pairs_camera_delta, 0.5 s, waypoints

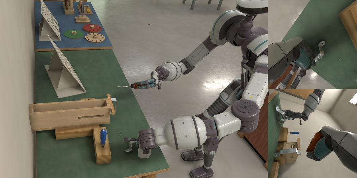R 26 -22 1524, -93 24 -28, 32 11 -94, 36, tips 26 30 154, 30 87 155, 5 85 154. L 38 289 1360, -8 -24 97, -13 -96 -25, 2, tips 21 -42 153, 29 -63 154, 5 -65 154. Base. Camera 1888, 13 -79 -60

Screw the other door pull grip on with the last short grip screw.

R: position x=+1 y=-1 z=+0 rotation rx=+0.0 ry=+0.1 rz=-0.1 grip=-15 thumb thumb_x=-1 thumb_y=+28 thumb_z=-8 index index_x=-1 index_y=-18 index_z=-4 middle middle_x=+0 middle_y=-7 middle_z=-2 | L: position x=-1 y=+7 z=+5 grip=-2 thumb thumb_x=+3 thumb_y=-22 thumb_z=-8 index index_x=-1 index_y=+16 index_z=-8 middle middle_x=+1 middle_y=+6 middle_z=-4 | base forward=+0 left=+0 turn_left=+0.0
